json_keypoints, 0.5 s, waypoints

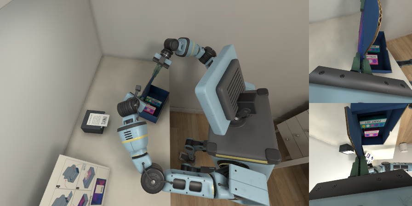R 566 -225 214, 22 75 -63, -97 11 -20, 3. L 593 -51 176, -4 -76 -64, -95 22 -21, 6. Base. Camera 448 401 863, 7 -55 -83, -95 -29 11
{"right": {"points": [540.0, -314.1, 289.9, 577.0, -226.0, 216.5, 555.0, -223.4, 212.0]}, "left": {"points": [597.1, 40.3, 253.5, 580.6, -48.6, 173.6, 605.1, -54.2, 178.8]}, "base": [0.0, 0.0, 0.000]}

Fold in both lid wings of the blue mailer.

{"right": {"points": [533.6, -361.2, 322.1, 578.9, -274.0, 250.4, 540.3, -269.5, 242.5]}, "left": {"points": [596.2, 39.6, 253.3, 582.0, -50.0, 174.1, 601.2, -54.5, 178.3]}, "base": [0.2, -0.1, 0.000]}
